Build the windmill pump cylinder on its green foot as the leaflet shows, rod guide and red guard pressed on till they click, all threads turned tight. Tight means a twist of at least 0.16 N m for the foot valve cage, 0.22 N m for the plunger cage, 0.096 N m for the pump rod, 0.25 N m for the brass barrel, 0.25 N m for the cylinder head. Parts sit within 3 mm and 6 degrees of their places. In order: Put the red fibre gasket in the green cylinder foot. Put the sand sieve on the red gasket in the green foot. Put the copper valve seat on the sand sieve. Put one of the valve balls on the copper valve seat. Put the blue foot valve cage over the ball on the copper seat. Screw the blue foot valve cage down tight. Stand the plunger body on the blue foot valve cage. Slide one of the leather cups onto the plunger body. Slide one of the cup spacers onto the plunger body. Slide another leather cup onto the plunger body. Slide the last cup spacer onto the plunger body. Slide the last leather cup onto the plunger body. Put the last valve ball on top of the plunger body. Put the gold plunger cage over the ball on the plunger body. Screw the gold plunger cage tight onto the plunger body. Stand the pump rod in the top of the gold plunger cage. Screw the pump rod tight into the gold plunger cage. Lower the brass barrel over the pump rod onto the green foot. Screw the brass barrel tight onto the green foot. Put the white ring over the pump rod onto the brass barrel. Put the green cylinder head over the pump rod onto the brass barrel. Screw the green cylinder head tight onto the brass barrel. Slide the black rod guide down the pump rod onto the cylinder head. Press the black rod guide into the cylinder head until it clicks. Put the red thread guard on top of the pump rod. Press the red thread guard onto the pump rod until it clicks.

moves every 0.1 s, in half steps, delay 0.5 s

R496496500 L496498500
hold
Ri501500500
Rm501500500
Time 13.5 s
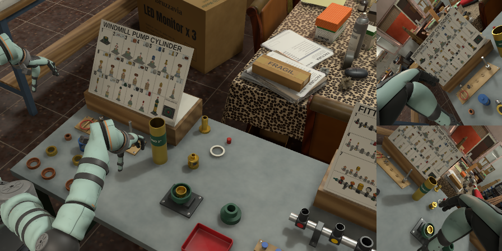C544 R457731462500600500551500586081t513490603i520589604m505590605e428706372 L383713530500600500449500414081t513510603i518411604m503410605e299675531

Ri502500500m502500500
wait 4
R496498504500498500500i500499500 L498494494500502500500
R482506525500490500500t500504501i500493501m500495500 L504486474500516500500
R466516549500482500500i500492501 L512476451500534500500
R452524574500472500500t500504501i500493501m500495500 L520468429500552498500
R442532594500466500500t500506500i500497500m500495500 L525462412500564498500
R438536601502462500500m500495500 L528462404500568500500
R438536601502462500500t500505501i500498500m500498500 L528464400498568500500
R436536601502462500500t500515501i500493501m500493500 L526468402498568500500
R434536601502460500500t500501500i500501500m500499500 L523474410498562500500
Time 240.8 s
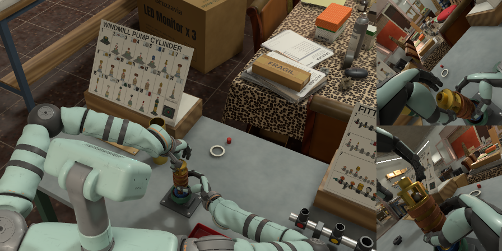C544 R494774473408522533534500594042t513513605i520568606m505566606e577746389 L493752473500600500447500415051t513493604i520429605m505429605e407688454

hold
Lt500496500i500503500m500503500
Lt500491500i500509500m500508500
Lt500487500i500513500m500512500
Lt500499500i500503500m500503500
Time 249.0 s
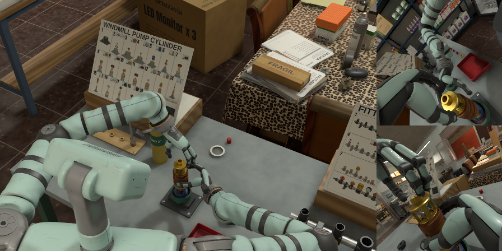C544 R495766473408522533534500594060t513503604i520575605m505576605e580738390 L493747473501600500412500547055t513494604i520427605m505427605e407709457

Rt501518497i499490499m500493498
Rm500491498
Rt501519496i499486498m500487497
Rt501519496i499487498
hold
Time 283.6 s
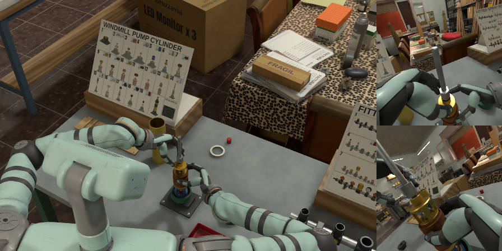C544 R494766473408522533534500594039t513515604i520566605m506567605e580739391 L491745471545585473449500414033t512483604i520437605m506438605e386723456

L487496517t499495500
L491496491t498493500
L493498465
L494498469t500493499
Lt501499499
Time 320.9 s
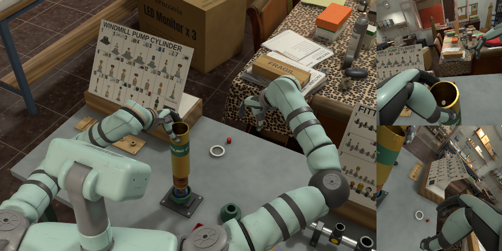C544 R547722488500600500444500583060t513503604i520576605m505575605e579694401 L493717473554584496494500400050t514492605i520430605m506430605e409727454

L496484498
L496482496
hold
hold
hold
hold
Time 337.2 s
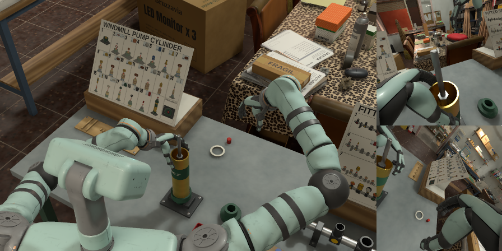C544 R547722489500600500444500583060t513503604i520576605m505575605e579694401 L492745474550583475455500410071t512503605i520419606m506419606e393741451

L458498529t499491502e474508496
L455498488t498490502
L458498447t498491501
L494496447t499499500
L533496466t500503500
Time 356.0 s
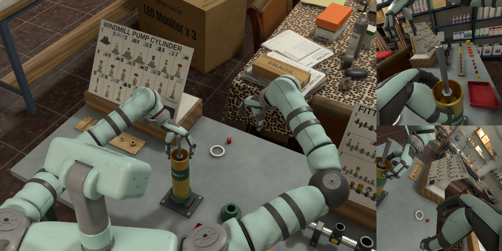C544 R547722489500600500444500583060t513503604i520576605m505575605e579694401 L493747477503583444400499494047t510491604i520429605m505433605e415726454

hold
hold
Lt503489499i499508500m500505499
Lt500498500i500501500m500501500
Lt500501500i500499500m500499500
Lt500501500i500499500m500498500
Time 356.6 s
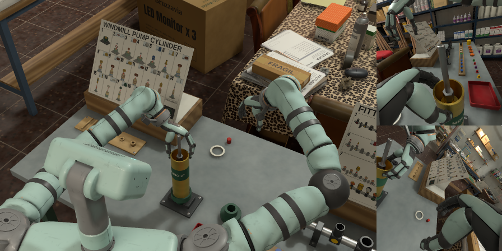C544 R547722488500600500444500583060t513503604i520576605m505575605e579694401 L493747477502583444400499494045t508489604i520430605m506433605e415725454

Lt500502500i500498500m500498500
Lt500502500i500498500m500497500
Lt502509500i500493500m500492500
Lt503508500m500492500
Lt503506500i500497500m500495500
Lt503502500i500501500
Lt502500500
hold
Li500501500
hold
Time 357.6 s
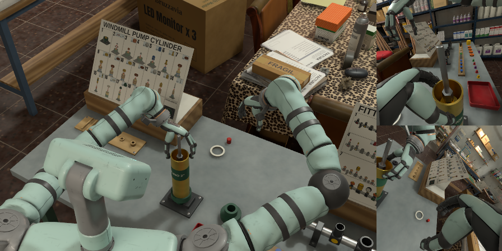C544 R547722488500600500444500583060t513503604i520576605m505575605e579694401 L493747477502583444400499494062t509497604i520421605m506424605e415725454

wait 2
Rt500498500i499503500m500492499
Rt500493500i497508500m499475488
Rt500489499i495511499m499466472
Rt500489499i494510498m500471462
Rm501485471
Ri498502499
Rm501499495
Rm500500497
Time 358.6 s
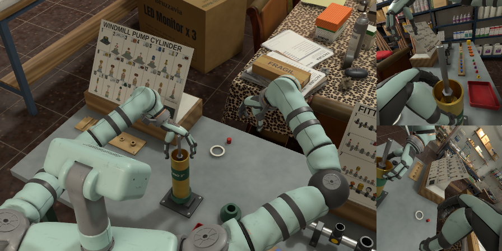C544 R547722488500600500444500583059t513499605i518582606m504558599e579694401 L493747477502583444400499494063t512499604i520423605m506423605e415725454

L498494500500504498500
Rm500500499 L498490506500510498500
L499486516
L500484528
L497484532500500500500
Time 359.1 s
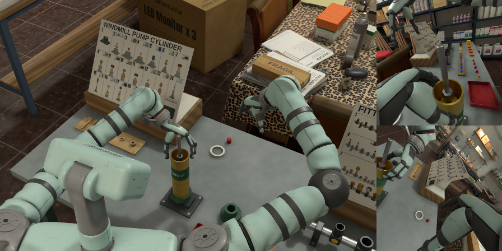C544 R547722488500600500444500583061t513490603i513589604m505536564e579694401 L493747477502583444400499494063t512499604i520423605m506423605e415725454

L495490516e568434473
hold
L494496496
hold
L494496494
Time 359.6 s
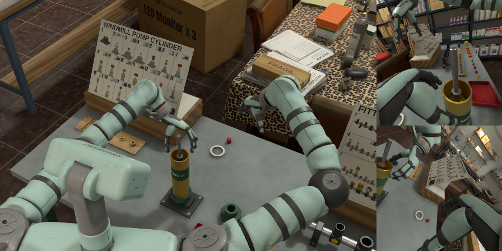C544 R547722489500600500444500583061t513490603i513589604m505537562e579694401 L493744483500582443400500499063t512499604i520423605m506423605e423718452

hold
hold
hold
hold
hold
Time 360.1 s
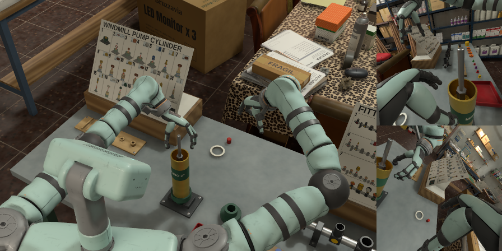C544 R547722488500600500444500583061t513490603i513589604m505537562e579694401 L493744484500582443400500499063t512499604i520423605m506423605e432709448

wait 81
R493508507498510504500t500503501i500491502 L492496495500490500500
R489522517498520506500t500504501 L486496495500480500500
R484526521498524506500t500504501 L480498494500476498500
R482536529495536510500t500505500 L476494500500466498500e416548517
R479558542495554516500t500505500 L468490503500448498500e394544516
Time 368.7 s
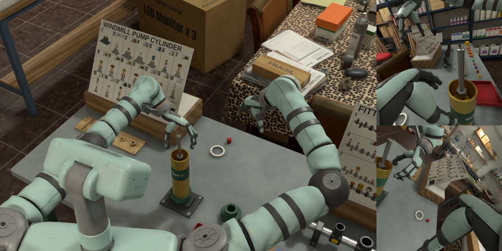C544 R547722488500600500444500583061t513490603i513589604m505537562e579694401 L493744484500582443400500499063t512499604i520423605m506423605e432709448

R476572552497564518500t500506501i500494500m500500499 L457488509498436498500e389540507
R472578554498568520500t500502500i500499500m499500500 L445484512498434498500
R472580554502570520500t500506501i500495501m500500499 L442478503504450500500
R472580554506570521500t500500499i500503500m500500501 L444468492511478507500
R472582552509570519500t500499500 L437458483519496516500
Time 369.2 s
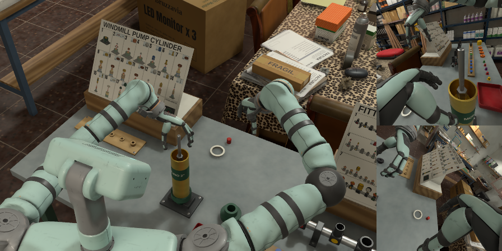C544 R544729494494600497462500592051t513495604i513580606m505537562e578696405 L490743485511583445402499479063t512499604i520423605m506423605e412723455

R474582552511570519500 L422446476526500522500
R472580550513568517500 L408440473530502526500
R470584548515570515500 L400438472532502529500
R470582546517568513500 L402444472530502528500
R473580542517566509500 L408454473526502526500
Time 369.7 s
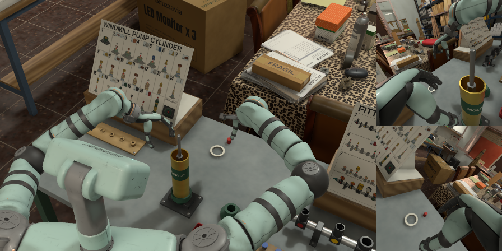C544 R537751510475597506525501597043t513501605i513577606m505537562e572703416 L477738487534586461423501436063t512499604i520423605m506423605e385727455

R480568528516554505500 L428468478520502522500e458470479
R487550515512534503500 L455486486513502515500e475488486
R496530504506518500500 L479498492507502509500
R500510498504508500500 L490502495504500506500
hold
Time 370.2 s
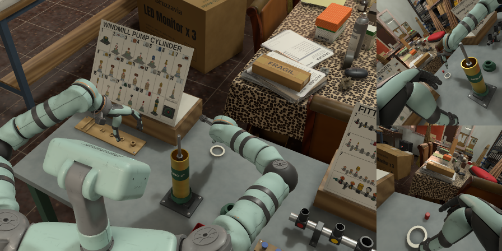C544 R530774525472590534579501562047t513499605i513580606m505537563e557719430 L452724481512598488423501436063t512499604i520423605m506423605e364711452

L500498498
hold
hold
hold
hold
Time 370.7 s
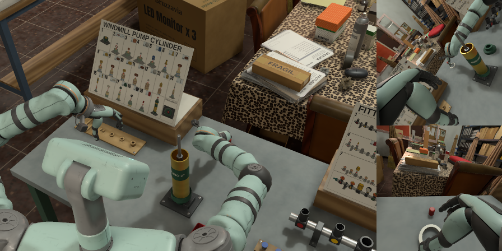C544 R527787530481585549593500536047t513499605i513580606m505537563e545729436 L440722479501600500423500436063t512499604i520423605m506423605e356707447

L502498498
R502498496 L504498498
hold
R502496498
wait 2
R498520496
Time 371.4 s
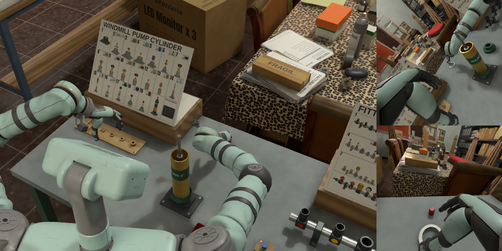C544 R527787530481585549593500536047t513499605i513580606m505537563e545729436 L440722479500600500423500436063t512499604i520423605m506423605e356707447

R498544496
R498546498e475522506
R498536498
R500524498
R500516496
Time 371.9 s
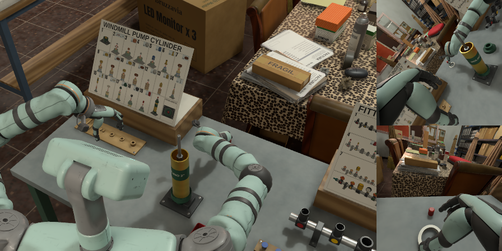C544 R527787530481585549593500536047t513499605i513580606m505537563e545729436 L441722479500600500423500436063t512499604i520423605m506423605e357707448

R500506496
hold
hold
Rt500504500i500496500
Rt500509500i500490500
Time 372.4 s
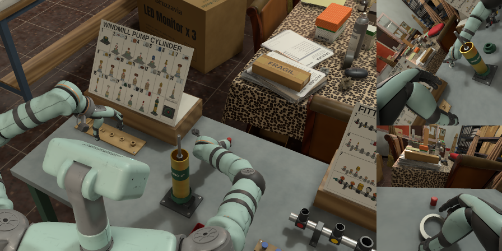C544 R527798531481585549593500536047t513499605i513580606m505537563e541734436 L441722479500600500423500436063t512499604i520423605m506423605e357707448

Rt500505500i500496500
Rt500503500i500497500m500500498
Rt500505500i500495500m500500497
hold
R500492498t500505500i500495500m500500497
R500482498t500506500i500494500m500500497
R498466494500496500500
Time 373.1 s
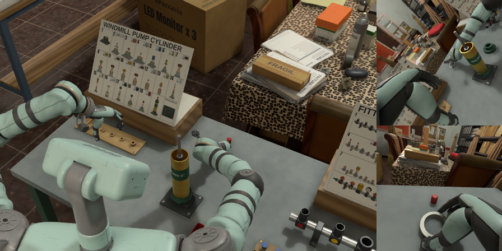C544 R527799530481585549593500536038t513505605i513573606m505537563e541735436 L441722479500600500423500436063t512499604i520423605m506423605e357707448

R497452490500490500500m500500497
R493438483500480500500
R486420473500472500500e556450482
R481410462500466500500m500501498e560440477
R477408456498464500500
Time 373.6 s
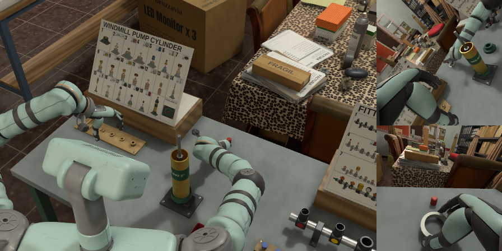C544 R527797530481585549593500537035t513507605i513572606m505537558e541734436 L441722479500600500423500436063t512499604i520423605m506423605e357707448

R476408454498462502500
R474410454498462502500
R472412454498464500500
R472412452500464500500
R472412450500462502500e529446466
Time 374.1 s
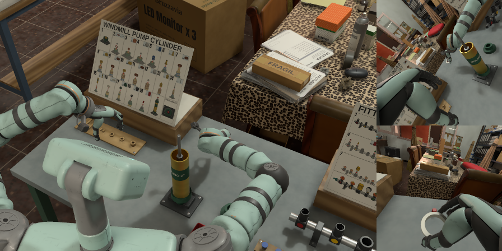C544 R523777524471585544582499557035t513507605i513572606m505537555e555723431 L441722479500600500423500436063t512499604i520423605m506423605e357707448

R470414449498462502500
R468414447498462500500
R468414447498462500500
R468414447498462502500
R468416445500462502500
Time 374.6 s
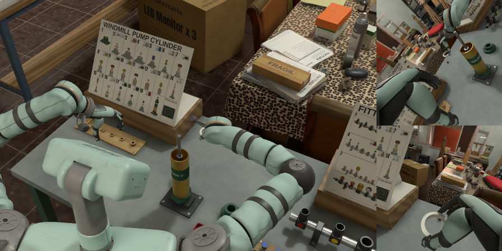C544 R515753511458585531558499582035t513507605i513572606m505538554e567709422 L441722479500600500423500436063t512499604i520423605m506423605e357707448

R466420443500462502500
R465420441498462500500
R461424439498464500500
R459432435500464502500
R464450443500468502500
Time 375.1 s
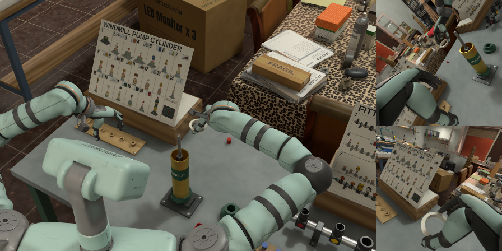C544 R507731496450585514526500597035t513507605i513572606m505538554e573696413 L441722479500600500423500436063t512499604i520423605m506423605e357707448

R475476460498480500500
R484496477498488500500
R491510485500490502500
R495534492500492502500
R498564496498494500500
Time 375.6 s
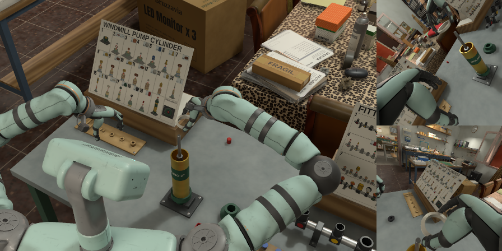C544 R498713480448585498495499600035t513507605i513572606m505538554e575688407 L441722479500600500423500436063t512499604i520423605m506423605e357707448

R498582498500496500500
R498586498500498500500
R500574496
R498554496e502518504
R498532498
